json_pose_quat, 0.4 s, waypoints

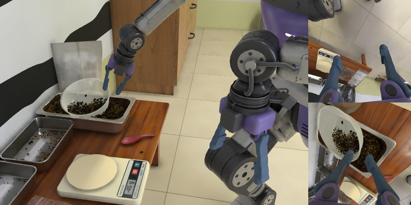R 291 -603 145, 27 -29 -92, -77 51 -38, 32. L 308 -4 258, 0 0 -100, 0 100 0, 100. Camera 674 275 636, -46 -73 -51, -84 54 -1
{"right": {"position": [0.291, -0.603, 0.145], "rotation": [0.052, -0.456, 0.867, -0.192], "gripper": 0.032}, "left": {"position": [0.308, -0.004, 0.258], "rotation": [0.000, 0.000, -1.000, 0.000], "gripper": 0.100}}

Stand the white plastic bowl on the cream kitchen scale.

{"right": {"position": [0.302, -0.618, 0.100], "rotation": [0.052, -0.456, 0.868, -0.192]}}
